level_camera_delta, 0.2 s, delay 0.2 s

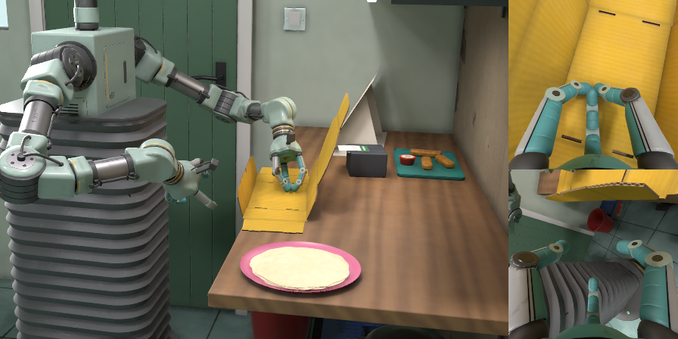R -128 507 1542, 34 56 76, -22 83 -51, 80, tips 0 -48 147, 41 24 146, -42 25 147. L 108 545 1712, 11 79 -61, -79 -30 -53, 0, tips 0 9 145, 10 -6 145, 2 -1 139. Base. Camera 558, 0 28 96, 100 -2 0

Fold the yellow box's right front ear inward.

R527504501500500500501t500500500i500500500m500501500 L497508499500500501526t500474482i470518474m518512482 B500500500
